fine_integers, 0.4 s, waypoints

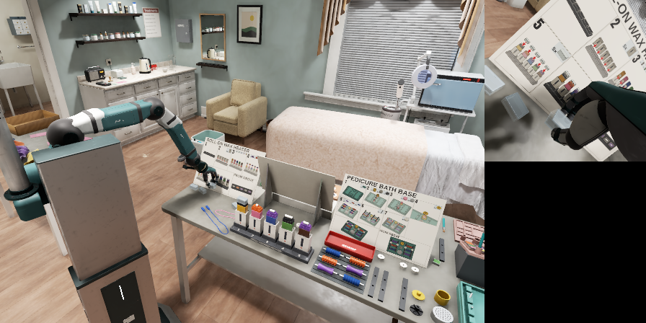R 102 -639 79, -14 -4 -99, 24 -97 1, 20, tips 15 29 124, 21 64 125, 4 65 125. Base. Camera -1049 156 958, 66 -59 -46, -66 -75 1
10247,-63889,7868,30889,3706,-2178,1999,1541,2936,12361,2126,6402,12488,358,6467,12454,0,0,0

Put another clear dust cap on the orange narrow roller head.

12968,-60323,22808,30969,4329,-2080,570,1702,4451,11905,2073,5345,12172,386,5992,12277,-1,1,-1
